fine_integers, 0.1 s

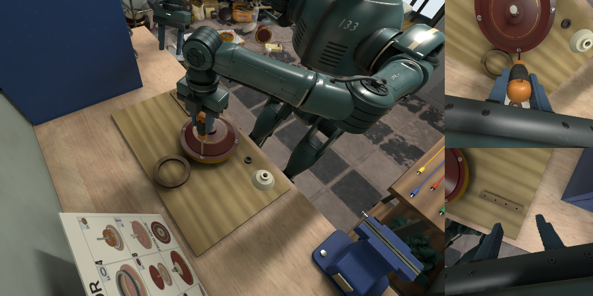R 447 -333 193, 28 20 -94, 57 -82 0, 54. L 542 27 211, 1 2 -100, -39 92 1, 30. Base. Camera 750 355 667, -38 -43 -82, -82 57 8
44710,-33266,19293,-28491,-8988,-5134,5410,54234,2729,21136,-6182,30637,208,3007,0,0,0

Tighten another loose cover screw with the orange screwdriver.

44695,-33258,19282,-28492,-8988,-5132,5411,54228,2729,21185,-12441,28713,236,1883,10,-13,-2
